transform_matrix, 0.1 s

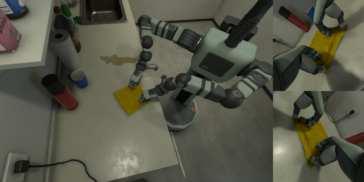R 412 -349 17, 6 0 -100, 100 1 6, 30, tips 13 18 104, 18 61 106, 3 61 105, -11 61 102. L 458 -244 18, 4 -4 -100, -66 75 -6, 30, tips 12 -18 105, 17 -61 106, 3 -61 105, -11 -61 102. Camera 822 -136 755, -44 -22 -87, -55 83 7
right matrix: -0.013 0.998 0.056 0.412 1.000 0.013 0.002 -0.349 0.001 0.056 -0.998 0.017; gripper: 0.030; thumb: 0.013 0.018 0.104; index: 0.018 0.061 0.106; middle: 0.003 0.061 0.105; ring: -0.011 0.061 0.102
left matrix: -0.747 -0.664 0.044 0.458 -0.665 0.745 -0.040 -0.244 -0.006 -0.059 -0.998 0.018; gripper: 0.030; thumb: 0.012 -0.018 0.105; index: 0.017 -0.061 0.106; middle: 0.003 -0.061 0.105; ring: -0.011 -0.061 0.102

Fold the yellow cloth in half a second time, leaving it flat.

right matrix: -0.012 0.998 0.056 0.414 1.000 0.012 0.003 -0.347 0.002 0.056 -0.998 0.016; gripper: 0.023; thumb: 0.013 0.022 0.104; index: 0.018 0.055 0.106; middle: 0.003 0.057 0.105; ring: -0.011 0.055 0.102
left matrix: -0.747 -0.664 0.044 0.460 -0.665 0.746 -0.040 -0.245 -0.006 -0.059 -0.998 0.017; gripper: 0.022; thumb: 0.012 -0.023 0.105; index: 0.017 -0.055 0.106; middle: 0.003 -0.056 0.105; ring: -0.011 -0.056 0.102
